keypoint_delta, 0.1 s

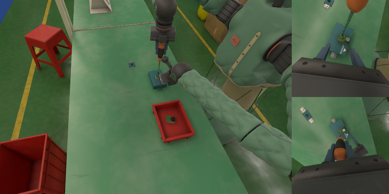R 86 505 677, 0 100 0, 100 0 -6, 29. L 108 646 630, -26 77 59, 91 0 41, 62. Camera 718, 2 79 61, 100 -2 0

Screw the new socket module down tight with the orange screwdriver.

R500499499531501490469501512 L500500500
